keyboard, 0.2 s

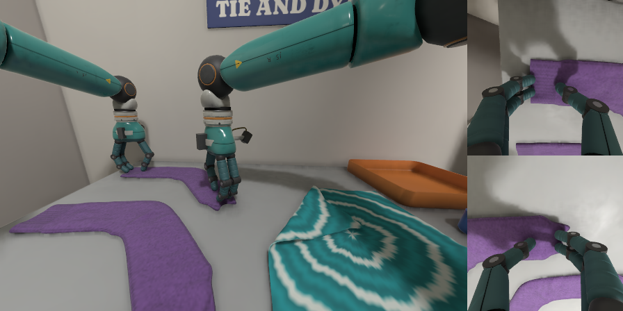R -33 182 322, -1 100 1, 55 1 -83, 29, tips 0 -24 146, 12 23 147, -12 23 147. L -320 186 474, -1 100 0, 100 1 2, 31, tips 0 25 145, 12 -23 146, -12 -23 146. Base. Head 6 17. Camera 205, 0 29 96, 100 0 0

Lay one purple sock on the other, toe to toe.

R> f2 L> f1
